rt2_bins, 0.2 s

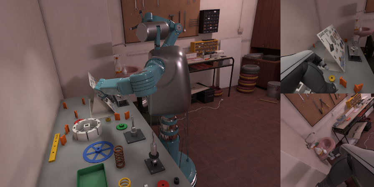R 330 -432 566, 93 -9 -36, -23 -90 -38, 96, tips 15 -12 123, 21 106 124, 4 106 125. L 350 258 189, -24 -51 -83, -90 43 0, 29, tips 15 -16 124, 15 -78 126, 6 -43 74. Base. Camera -64 1157 624, 21 -90 -38, -98 -20 -7

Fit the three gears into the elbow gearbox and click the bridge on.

0 128 128 128 128 128 128 0 128 128 128 128 128 128 128 128 128 115 147 100 129 127 123 177 128 128 128 128 128 128 128 128 128 128 128 128
